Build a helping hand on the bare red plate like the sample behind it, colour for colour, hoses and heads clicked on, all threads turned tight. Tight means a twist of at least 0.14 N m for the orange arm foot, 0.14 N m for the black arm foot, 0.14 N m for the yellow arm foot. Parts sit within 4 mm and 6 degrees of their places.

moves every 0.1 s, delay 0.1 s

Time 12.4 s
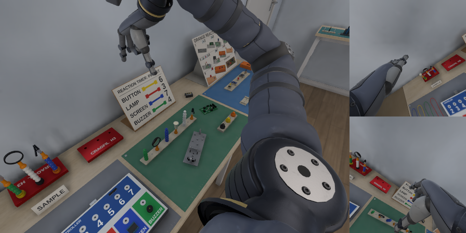C542 R477551359500600500423500564072t515488623i515605624m506543574r490540567l478539559e562547356 L413530287500600500577500436028t557397574i527360601m505347602r482355597l460377585e397506202 E450542

Ll500499499
hold
Lt501500500l500498498
Lt501500500l500498498
Lt500500501
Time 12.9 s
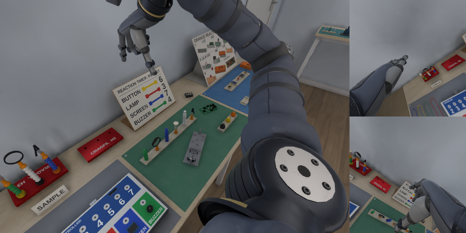C542 R477551359500600500423500564072t515488623i515605624m506543574r490540567l478539559e562547356 L413530287500600500577500436028t556396574i527360601m505347602r482355597l460377585e397506202 E450542

Lt499500500
hold
Ll500501501
Li500497496
Ll500501501
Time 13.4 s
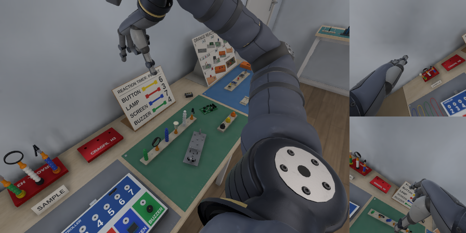C542 R477551359500600500423500564072t515488623i515605624m506543574r490540567l478539559e562547356 L413530287500600500577500436028t556396574i526359600m505347602r482355597l460377585e397506202 E450542

hold
hold
hold
hold
hold
hold
hold
hold
hold
hold
hold
hold
hold
hold
hold
hold
hold
hold
hold
hold
hold
hold
hold
hold
hold
hold
hold
hold
hold
hold
hold
hold
hold
hold
hold
hold
hold
hold
hold
hold
hold
hold
hold
hold
hold
hold
hold
hold
hold
hold
hold
hold
hold
hold
hold
hold
hold
hold
hold
hold
hold
hold
hold
Li500497496
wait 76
Li501497497
hold
hold
hold
Li500501500
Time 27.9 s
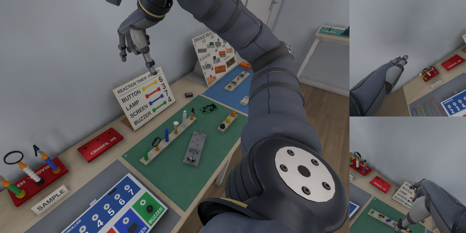C542 R477551359500600500423500564072t515488623i515605624m506543574r490540567l478539559e562547356 L413530287500600500577500436030t556396574i527355596m505347602r482355597l460377585e397506202 E450542

hold
Li500501501
hold
hold
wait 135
R497506499495502501500t500502501i500494502
